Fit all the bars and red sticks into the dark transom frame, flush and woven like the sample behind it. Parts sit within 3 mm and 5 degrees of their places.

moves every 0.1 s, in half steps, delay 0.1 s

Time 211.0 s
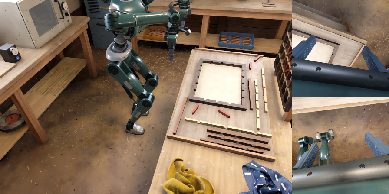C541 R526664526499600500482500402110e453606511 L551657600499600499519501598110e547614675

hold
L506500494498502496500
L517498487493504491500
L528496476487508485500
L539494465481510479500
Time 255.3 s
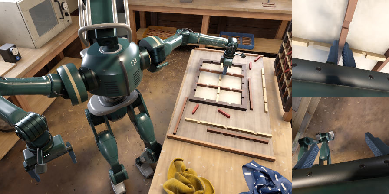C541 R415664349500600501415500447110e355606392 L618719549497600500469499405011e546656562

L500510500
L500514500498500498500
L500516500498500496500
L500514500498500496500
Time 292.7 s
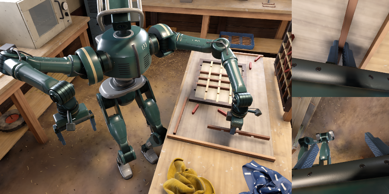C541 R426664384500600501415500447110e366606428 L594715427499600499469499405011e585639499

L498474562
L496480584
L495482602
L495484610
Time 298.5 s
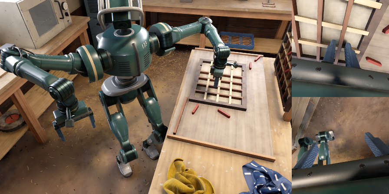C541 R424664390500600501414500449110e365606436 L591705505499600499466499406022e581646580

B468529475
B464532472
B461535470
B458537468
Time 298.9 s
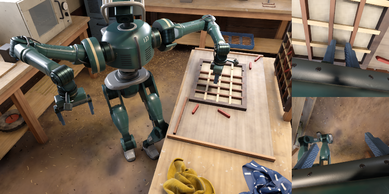C541 R418664414500600501410500456110e363606468 L594705514499600499459499409022e592646591

B457539467
B456539466
B457539467
B458538468
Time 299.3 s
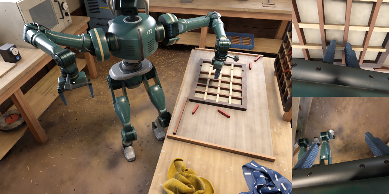C541 R413664443500600501406500466110e364606502 L598705526499600499450499413022e604646602

B460536469
B463533471
B466530474
B471526477
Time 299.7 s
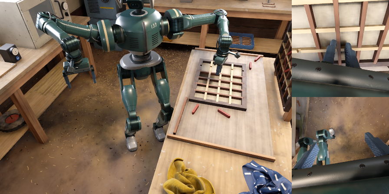C541 R412664470500600501403500474110e367606532 L603705535499600499442499418022e615646611

B476522481
B481517485
B486511490
B492506494
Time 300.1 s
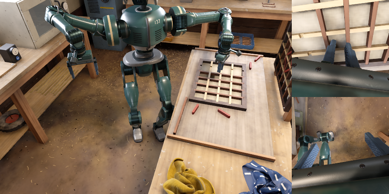C541 R412664485500600501402500479110e370606548 L607705541499600499438499421022e621646615

hold
hold
hold
hold
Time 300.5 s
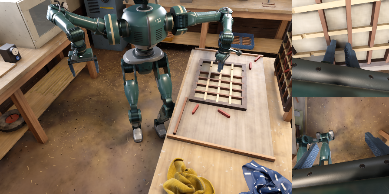C541 R412664487500600501402500480110e370606549 L607705541499600499438499422022e622646615

hold
L492498493500506500506
L483496483500516500500
L470496470500524500500
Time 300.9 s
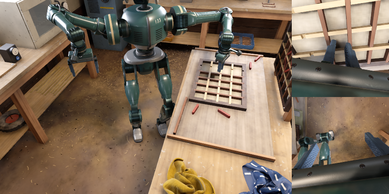C541 R412664487500600501402500480110e370606549 L606705540499600499435499424022e622646613

L459496457500530500500
L444498440500534500500
L431500427500534500500
L425504423500534500500
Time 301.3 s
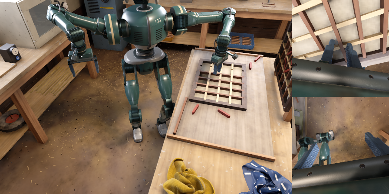C541 R412664487500600501402500480110e370606549 L596704530499600500420499440028e624642596

L425504423498534500500
L425506423498534500500e480478386
L425506421500534500500e472476388
L427508423500534500500
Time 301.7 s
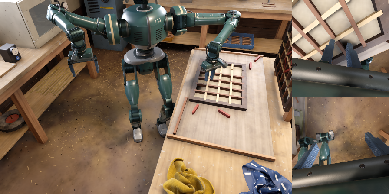C541 R412664487500600501402500480110e370606549 L582705515500600499409499459028e622638577

L427510423498534500500
L425510421498534502500
L427512423500532502500
L425512423500532500500
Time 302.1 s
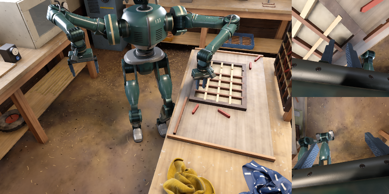C541 R412664487500600501402500480110e370606549 L564707496499600500401499486028e610637550

L425514423498534500500
L425514421498534500500e427510425
L429512423498534500500e421506430
L438512434498534500500
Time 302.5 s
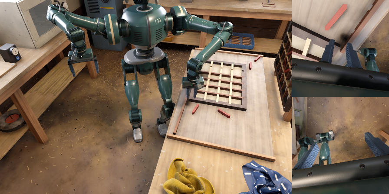C541 R412663487500600501402500480110e370606549 L548710480499600500401499511028e594639533

L452512447498532500500
L466508464498526500500
L479510479498520500500
L491506489
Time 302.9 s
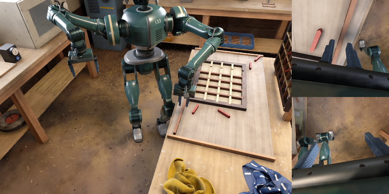C541 R412664487500600501402500480110e371607549 L539712470499600500405500530028e585641528

hold
L500500500500500500500
hold
L500502500
L502512498
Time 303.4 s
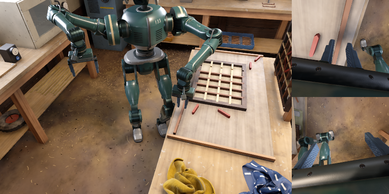C541 R412664487500600501402500480110e371607549 L537713469499600499406500535028e583642527

L502524496
L500536498
L500540498
L500534500
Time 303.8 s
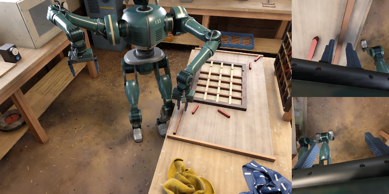C541 R412664487500600501402500480110e371607549 L538720468499600499406500535028e582645526

L500524500
L500512500
hold
hold
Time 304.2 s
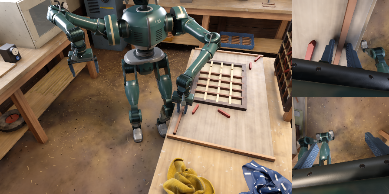C541 R412664487500600501402500480110e371607549 L538723468499600499406500535028e582647526

L500500500500500500472
hold
hold
hold
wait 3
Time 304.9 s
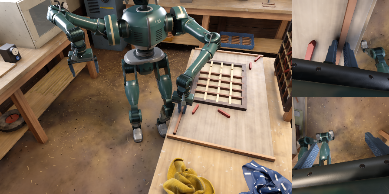C541 R412664487500600501402500480110e371607549 L538723468499600499406500535012e582647526

hold
hold
hold
L500482500
L502464500
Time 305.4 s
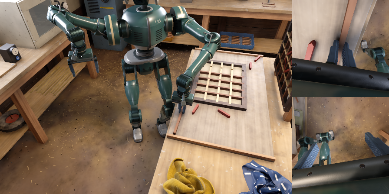C541 R412664487500600501402500480110e371607549 L538722468499600499406500535011e582646526

L508454507
L517454519500502500500
L530462534500508500500
L543474549500516500500
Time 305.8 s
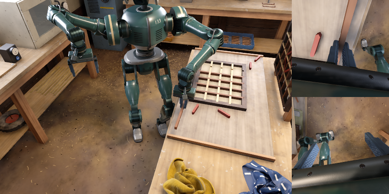C541 R412664487500600501402500480110e371607549 L541713472499600499407500537011e588641529

L558482564502524500500
L571484579502532500500
L574484585500536500500
L574486587500536502500
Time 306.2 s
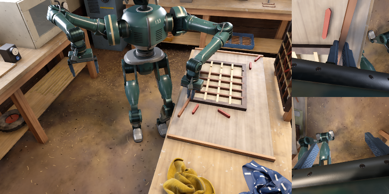C541 R412664487500600501402500480110e371607549 L555709488499600498417500556011e604638543

L576486585502536500500e568490591
L576488585502538500500e561492598
L575492583500538500500e555498606
L574496585500536500500
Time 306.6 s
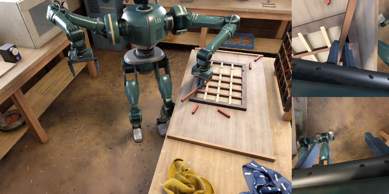C541 R412664487500600501402500480110e370607549 L571707506498600498435500576011e618637565

L574494585500536500500
L576498585502536500500
L576502583502536500500
L575504583500536500500
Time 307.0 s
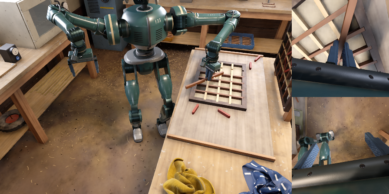C541 R412664487500600501402500480110e370607549 L585706522498600498455500589011e623640584

L574504585500536500500
L574506585500536500500
L574510585502538500500
L576514585502538500500
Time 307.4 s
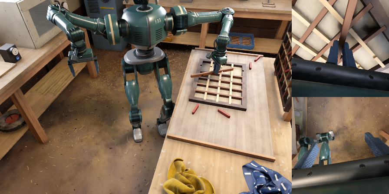C541 R412664487500600501402500480110e370607549 L603708542497600499483501599011e622646616

L576516583500536500500e461526598
L575516581500536500500
L561518570500538500500
L550518558500536500500
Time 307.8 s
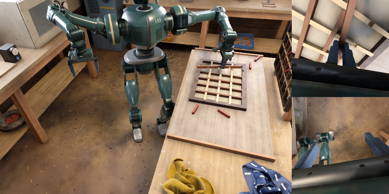C541 R412664487500600501402500480110e370606549 L617711558496600499506501600011e615650631

L535518539500530500500
L522518524500522500500
L511516511
L504512504
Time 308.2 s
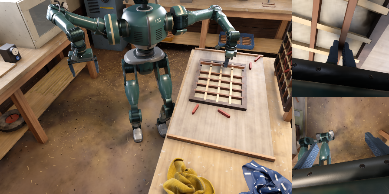C541 R412664487500600501402500480110e370606549 L624715565496600499526502597011e611650638

hold
L498502500
hold
hold
hold
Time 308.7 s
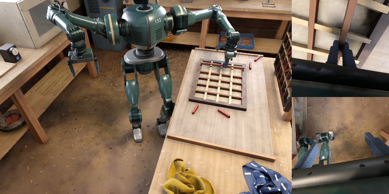C541 R412664487500600501402500480110e370606549 L624716565496600499526502597011e611650639

hold
L500502498502508500500
L500504496502512500500
L500504498502508500500
L500506500
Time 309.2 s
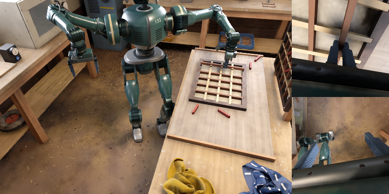C541 R412664487500600501402500480110e370606549 L624717565496600501531501595011e611650638

L500508500
L500508500e500506498
L502508500e500508498
L502508500
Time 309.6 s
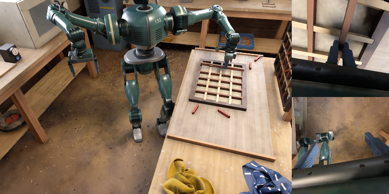C541 R412664487500600501402500480110e370606549 L624718565496600501531500595011e612650637

L502508498
L502510498
L500514500498500498500
L500516500
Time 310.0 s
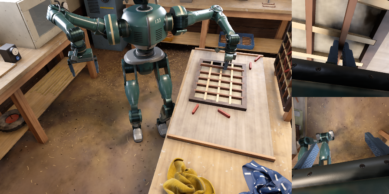C541 R412664487500600501402500480110e370606549 L624720565497600500531501595011e612650637

L500516500498500496500
L500512500
L498506500
hold
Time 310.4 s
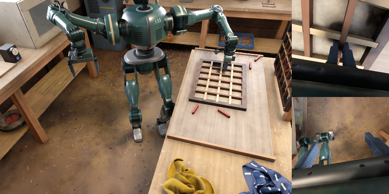C541 R412664487500600501402500480110e370606549 L624723565499600500531501595011e612650637

hold
L498504500500500498511
hold
hold
L500500500
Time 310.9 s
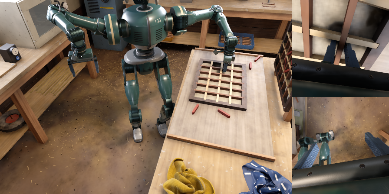C541 R412664487500600501402500480110e370607549 L624723565500600500531500595022e612650637

L500490500
L502472500
L506458504500496500500
L514452507500490500500e491506511
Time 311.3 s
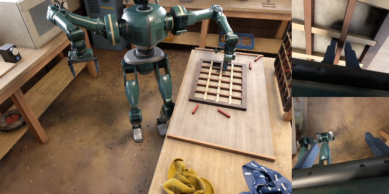C541 R412664487500600501402500480110e370606549 L624718565500600500530500595022e611650638

L527458512500480500506e489512515
L545470519500470500500
L562480528500464502500
L582484538500462500500
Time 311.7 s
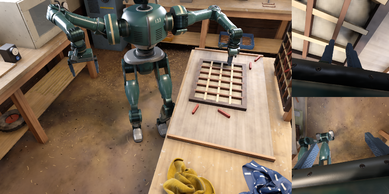C541 R412664487500600501402500480110e370606549 L633711569499600499511501599028e609651640

L591486544500462500500e498504502
L595488545500462500500e502506496
L595492543500462500500e507502490
L595494543500464498500e511498485
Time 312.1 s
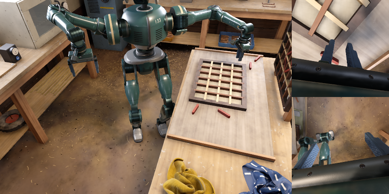C541 R412664487500600501402500480110e370606549 L653708578498600499483501599028e610651640

L595498543500464498500e515494479
L595504545500462498500e520496471
L595508543502462498500e523494463
L597510543502464498500e527494452
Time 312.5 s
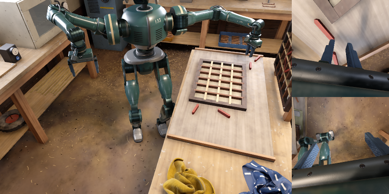C541 R412664487500600501402500480110e370606549 L670708587499600498460501591028e612651636

L587514540500464498500e530492448
L574516533500462498500e528492446
L554518526502466498500
L537520515500474498500
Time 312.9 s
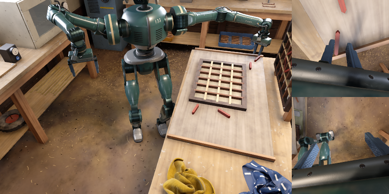C541 R412664487500600501402500480110e370607549 L688712595499600498434501576028e619649623

L522516507500484498500
L510508503
hold
L500500500
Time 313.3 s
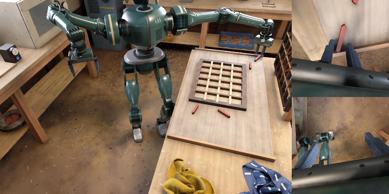C541 R412664487500600501402500480110e370607549 L691714596500600498429501571028e620648620

hold
L500506500
L500518500
L500530500
L500538500
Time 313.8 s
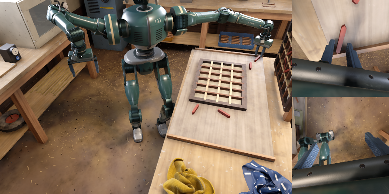C541 R412664487500600501402500480110e370607549 L691717596500600498429501571028e620648619

L498536500
L500530502
L500518502
hold
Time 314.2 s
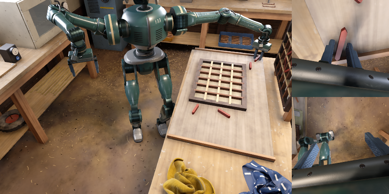C541 R412664487500600501402500480110e370607549 L691724596500600498429501571028e621649617

L500502500
L500500500500500500472
hold
hold
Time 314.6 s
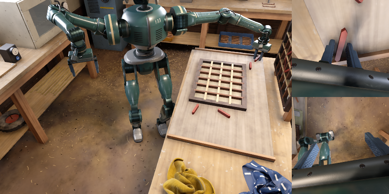C541 R412664487500600501402500480110e370607549 L691724596500600498429501571023e621649617

hold
hold
hold
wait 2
L500484500
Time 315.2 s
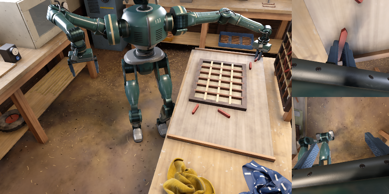C541 R412664487500600501402500480110e370607549 L691724596500600498429501571011e621649617

L498466498
L490454493
L481454489
L463464479
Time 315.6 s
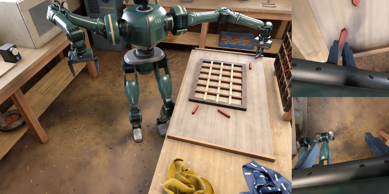C541 R412664487500600501402500480110e370607549 L689715595500600498429501571011e619648622

L446474468
L427480457e475510550
L411482448
L402486443
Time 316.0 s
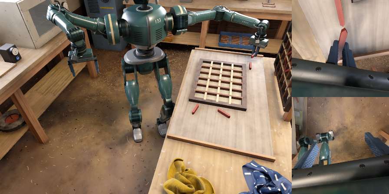C541 R412664487500600501402500480110e370606549 L677711588500600498429501571011e616649630

L400490443
L402490441500506502500e487504521
L404492443500512502500e491508513
L402496443500520502500e498502504
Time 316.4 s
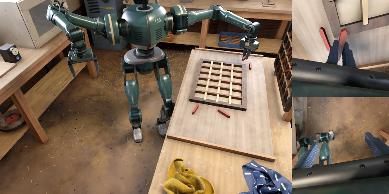C541 R412664487500600501402500480110e370606549 L657708576501600499431501573011e612649637

L402500443500526502500e502500496
L400502441500530502500
L402506441500528502500
L404508443500524502500
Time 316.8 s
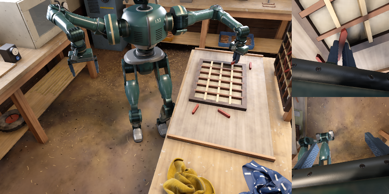C541 R412664487500600501402500480110e370606549 L633708563501600499448501585011e613649635

L402510443500518502500e520498465
L402512445
L405514445
L419518454
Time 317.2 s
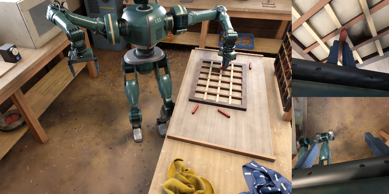C541 R412664487500600501402500480110e370606549 L613711551500600500455500589011e618647626

L436518462
L456520475
L471520484
L486516493
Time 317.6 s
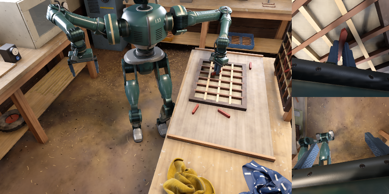C541 R412664487500600501402500480110e370606549 L602715545500600500455500589011e621645616

L496512498
hold
hold
hold
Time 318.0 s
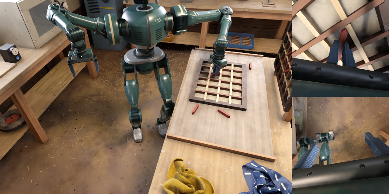C541 R412664487500600501402500480110e370606549 L602717544500600499455500589011e622645615

L502504500
L502508500
L500510500
L500508500
L500508500
